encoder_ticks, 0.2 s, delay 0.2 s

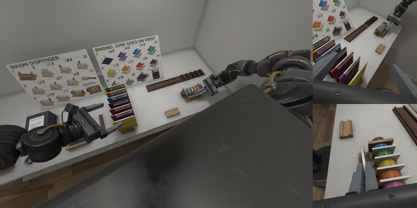R joints 33 71 -78 67 -33 53 -174, 372 -501 855, 20 78 -60, 98 -17 11, 5. L joints 56 42 -74 142 -41 -35 -99, 378 26 1089, 29 -80 -53, -95 -30 -6, 110. Torso joints 858. Base. Camera 108 -33 1536, 43 -25 -87, -50 -87 0
2426,2861,1156,2811,1677,2654,71,5,2689,2521,1209,3659,1585,1652,927,110,858,0,0,2048

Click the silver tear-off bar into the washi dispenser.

2424,2859,1155,2809,1681,2653,73,0,2689,2521,1209,3659,1585,1652,927,110,858,0,0,2048
